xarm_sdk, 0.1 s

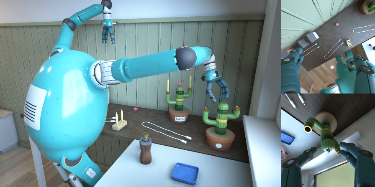R 462 -584 997, -7 -43 -90, 93 -34 9, 58, tips 0 -38 146, 12 37 147, -12 37 146. L 400 186 1256, 0 0 -100, -28 -96 0, 126, tips 0 75 145, 12 -74 147, -12 -74 147. Base. Camera -512 -925 1319, 71 64 -30, 67 -75 -1
right.set_servo_cartesian([462.4, -584.1, 997.3, 174.1, 24.9, 67.4])
right.set_gripper_position(392)
right.move_thumb(0.0, -38.4, 145.6)
right.move_index(11.5, 37.1, 146.7)
right.move_middle(-11.5, 36.6, 146.2)
left.set_servo_cartesian([399.8, 186.2, 1256.4, -179.8, -0.2, -16.4])
left.set_gripper_position(850)
left.move_thumb(0.0, 75.1, 145.4)
left.move_index(11.5, -74.1, 146.5)
left.move_middle(-11.5, -74.1, 146.5)
base.move(0.0, 0.0, 0.0)

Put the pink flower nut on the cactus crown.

right.set_servo_cartesian([466.4, -540.1, 1003.3, 174.2, 24.4, 70.9])
right.set_gripper_position(397)
right.move_index(11.5, 37.3, 146.7)
left.set_servo_cartesian([400.1, 186.3, 1256.2, -179.8, -0.2, -16.4])
